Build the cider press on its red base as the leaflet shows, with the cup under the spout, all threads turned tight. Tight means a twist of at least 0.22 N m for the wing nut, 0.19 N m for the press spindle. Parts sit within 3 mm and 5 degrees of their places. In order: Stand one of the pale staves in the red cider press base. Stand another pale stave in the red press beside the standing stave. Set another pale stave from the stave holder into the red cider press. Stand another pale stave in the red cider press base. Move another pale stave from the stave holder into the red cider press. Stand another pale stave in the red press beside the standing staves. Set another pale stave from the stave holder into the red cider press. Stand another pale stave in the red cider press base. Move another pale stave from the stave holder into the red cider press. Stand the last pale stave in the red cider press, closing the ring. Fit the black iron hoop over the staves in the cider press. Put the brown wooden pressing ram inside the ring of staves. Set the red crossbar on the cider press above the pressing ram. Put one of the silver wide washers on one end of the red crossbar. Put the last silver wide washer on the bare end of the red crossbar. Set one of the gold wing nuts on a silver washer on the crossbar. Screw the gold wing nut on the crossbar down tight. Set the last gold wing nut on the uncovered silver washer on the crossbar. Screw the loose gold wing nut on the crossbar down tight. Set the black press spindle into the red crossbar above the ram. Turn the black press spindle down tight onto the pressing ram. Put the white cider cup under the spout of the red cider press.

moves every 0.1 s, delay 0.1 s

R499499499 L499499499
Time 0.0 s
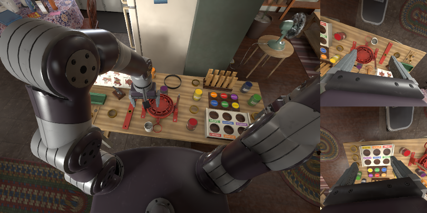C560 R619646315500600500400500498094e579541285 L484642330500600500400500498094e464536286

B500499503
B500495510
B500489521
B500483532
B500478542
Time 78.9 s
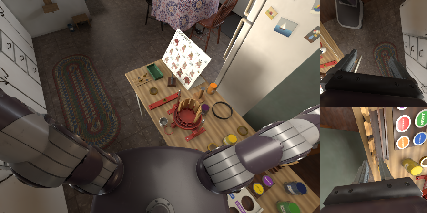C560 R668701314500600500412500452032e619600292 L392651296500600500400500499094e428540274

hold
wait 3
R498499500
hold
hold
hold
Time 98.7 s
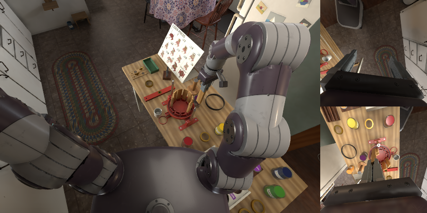C560 R547646359501600500414501449007e548546305 L393652296500600500400500499094e429540274

R435492521
R445506517
R459522513
R477536507
R491543502
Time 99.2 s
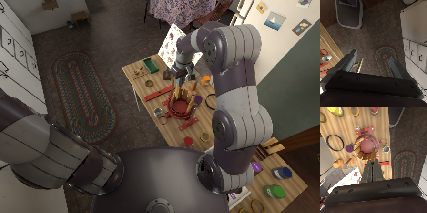C560 R523653367500600500414500449007e537554313 L393652296500600500400500499094e429540274

R498547499
R500548498
R501547499
R501546499
R501538499
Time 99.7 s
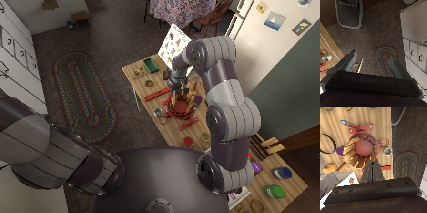C560 R522677367500600500414500449007e534568323 L393652296500600500400500499094e429540274

R501528498
R501515498
R501506498
hold
hold
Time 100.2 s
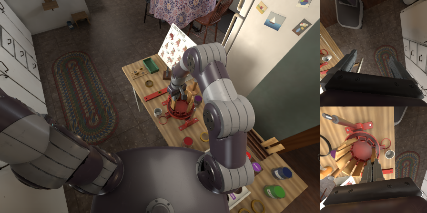C560 R522685367500600501414500449007e533573326 L393652296500600500400500499094e429540274

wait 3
R502500499
hold
R502499499
hold
hold
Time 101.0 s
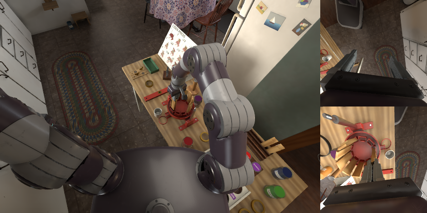C560 R522685367500600500414500449007e533573326 L393652296500600500400500499094e429540274

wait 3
R501505498500499500500
R500510498
R500510498
R500506499
R501505499
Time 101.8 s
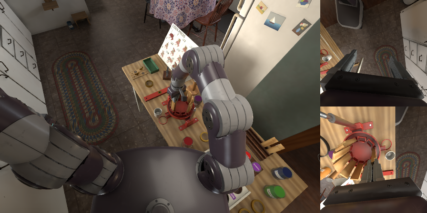C560 R522689367500600500414500448007e533576327 L393652296500600500400500499094e429540274

R501504499
R501502499
hold
hold
R501504499
R501509499
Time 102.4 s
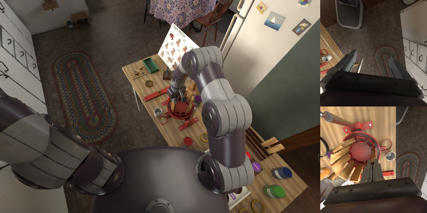C560 R522690367500600500414500448007e533577328 L393652296500600500400500499094e429540274

R501511499
R501510499500500500517
R501506499
hold
hold
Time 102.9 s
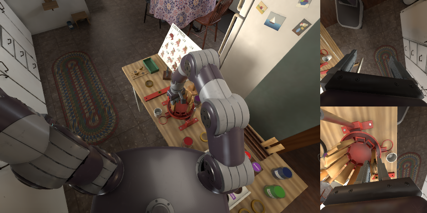C560 R522695367500600500414500448024e532581329 L393652296500600500400500499094e429540274

R501497499
R501488499
R501475499
R502457499
R507446497500500500508
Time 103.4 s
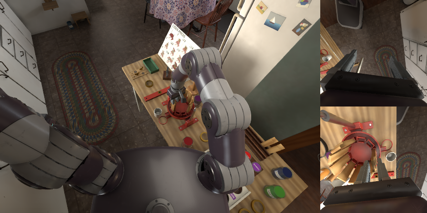C560 R522688366500600500414500448024e533573325 L393652296500600500400500499094e429540274

R526455490
R547473481
R561492476
R567503474499501500500
R568509473
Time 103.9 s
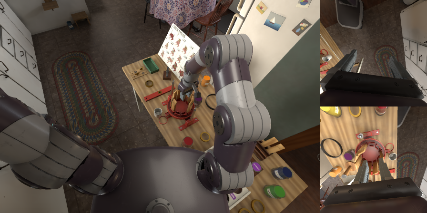C560 R542673360499600501414500448032e547560318 L393652296500600500400500499094e429540274

R568509473
R567509473
R567509472500501499500
R568509472
R568509472
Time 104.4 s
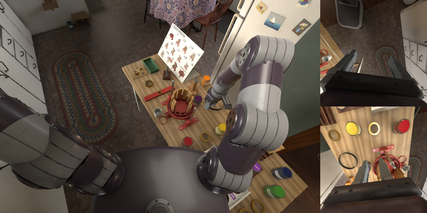C560 R576678347499600501414499450032e569561313 L393652296500600500400500499094e429540274

R567509473
R567509473499501499500
R567509473
R568509472
R568509472500501498500
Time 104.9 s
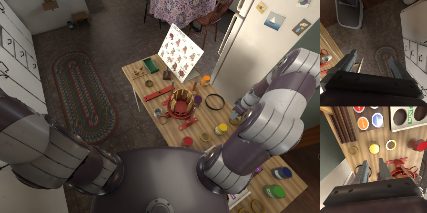C560 R610683335498600500413499450032e590567306 L392652296500600500400500499094e429540274

R567509472
R567509473
R567509473
R566509473499501499500
R565511473
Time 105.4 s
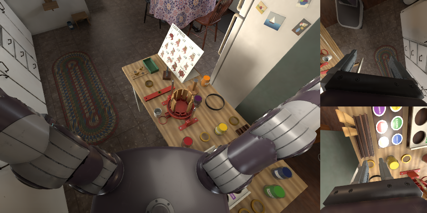C560 R645688322499600500413499451032e609580296 L392652296500600500400500499094e428540274

R557517476
R545524481
R527526488
R511524494500501498500
R503515498
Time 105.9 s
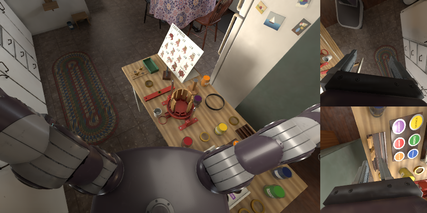C560 R667698314499600500412499452032e618599291 L392652296500600500400500499094e428540275

hold
hold
hold
hold
hold
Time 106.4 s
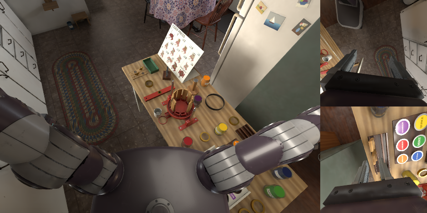C560 R668701313500600500412500453032e619600291 L392652296500600500400500499094e428540274

hold
R498499500
R497499500
hold
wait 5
R500508500
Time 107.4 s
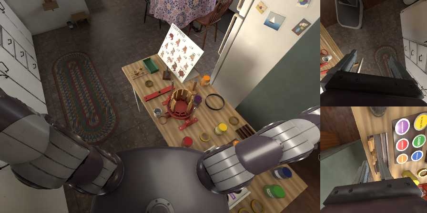C560 R668701314500600500412500453032e619600292 L392652296500600500400500499094e428540274

R500517500501499500500
R499521499
R499519499500500500500
R499512500
hold
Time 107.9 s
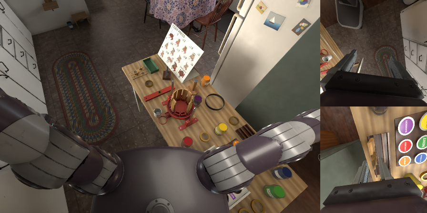C560 R668710314500600500412500452032e620608292 L392652296500600500400500499094e428540274

hold
R499498499500500500468
hold
hold
hold
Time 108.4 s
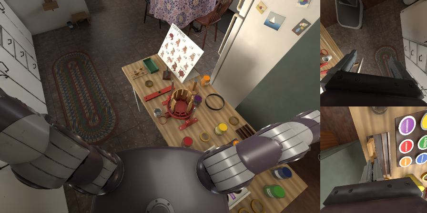C560 R668710314500600500412500452007e620608292 L392652296500600500400500499094e428540274

hold
hold
R499487500
R499473500
R499456499
R499444499
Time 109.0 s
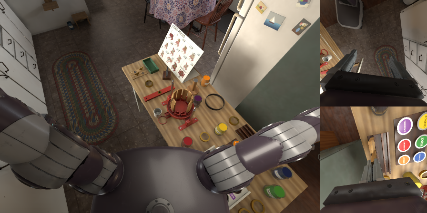C560 R668701314500600500412500452007e619600291 L392652296500600500400500499094e428540274

R499433499
R496429500
R484432504500498501500
R469441510500496501500
R452458516500494500500
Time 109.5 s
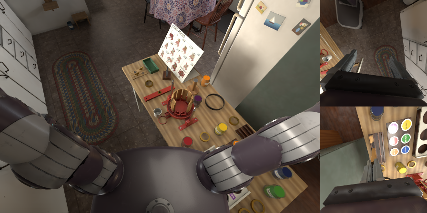C560 R662668316501600501414501450007e609573290 L392652296500600500400500499094e428540275

R439475521500492501500
R432485524500490501500
R431488524500490501500
R431488524500490501500
R431488523500491501500e462475509 Le500501500
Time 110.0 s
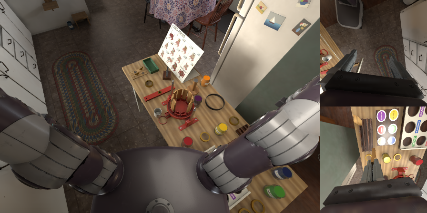C560 R629659327501600501423501437007e589555294 L392652296500600500400500499094e429540274

R431488523500491501500
R432488524500490501500
R431489524500490502500
R431488524500491502500
R432488523500491501500
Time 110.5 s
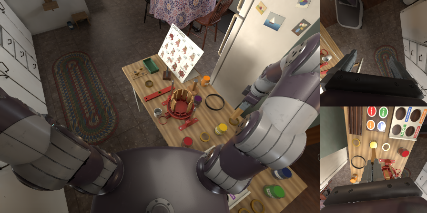C560 R594654338501600500434501425007e569546297 L392652296500600500400500499094e429541274

R432489523500490501500
R432489524500490501500
R432488524500491501500
R432488524501491502500
R432489523501491502500
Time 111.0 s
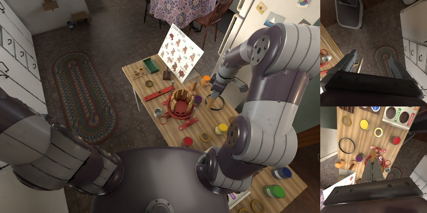C560 R559648350502600500448501415007e553544299 L393652296500600500400500499094e429541274

R432491523500490501500
R435495523500490501500
R448511518500493501500
R464527512501495502500
R482540506
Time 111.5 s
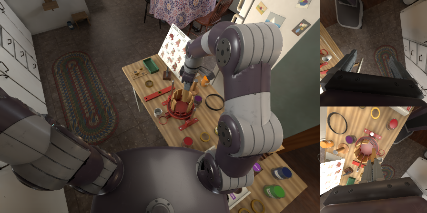C560 R531651360501600500460500408007e540549307 L393652296500600500400500499094e430541274

R494545502
R500548499
R501548498
R501548499
R501546499
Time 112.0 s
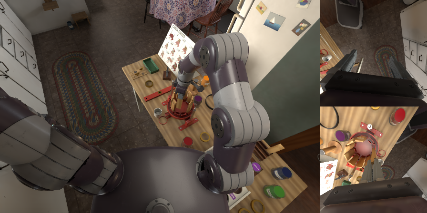C560 R528675360500600500461500408007e537563319 L393652296500600500400500499094e429541274

R501538499
R501528499
R501516499
R501506498
hold
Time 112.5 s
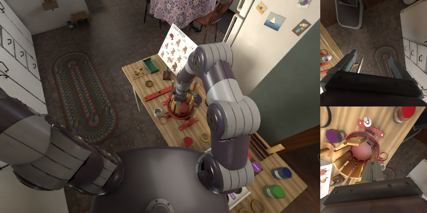C560 R529688360500600501461501408007e536572324 L393652296500600500400500499094e429541274

hold
hold
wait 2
R502500499
hold
R502499499
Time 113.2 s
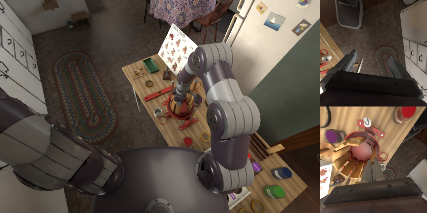C560 R529688360500600501461501408007e536572324 L393652296500600500400500499094e429541274

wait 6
R501500499
R502501500499500500500
R502503500
R501504500
R501504499
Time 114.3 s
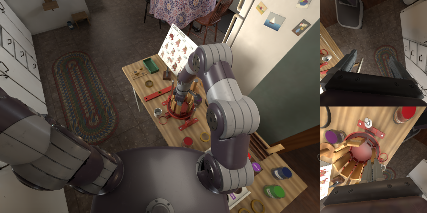C560 R529689361501600500461500408007e537573325 L393652296500600500400500499094e429541274

R501504498
hold
hold
hold
R501504499
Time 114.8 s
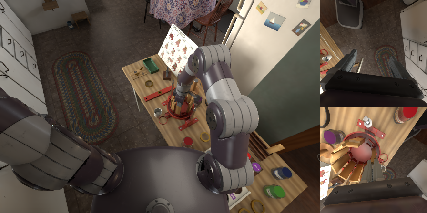C560 R529691361500600500461500408007e537574326 L393652296500600500400500499094e429541274

R501509499
R501512499
R500510499500500500517
R500506499
hold
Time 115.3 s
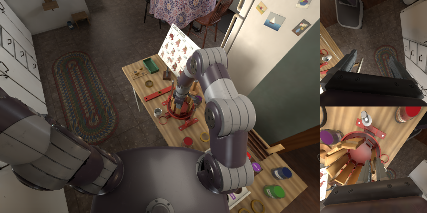C560 R529696361501600500461500408024e536578327 L393652296500600500400500499094e429541274

hold
R501497499
R501488499
R502475499
R503458498
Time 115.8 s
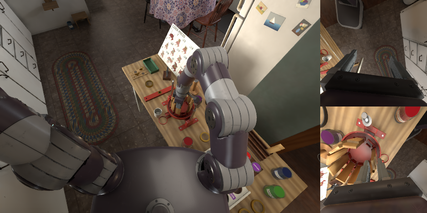C560 R529691360500600500461500408024e536574325 L393652296500600500400500499094e429541274

R509448496500501500508
R529459487500504500500
R551480478500507500500
R564497473499508500500
R567504472499509500500
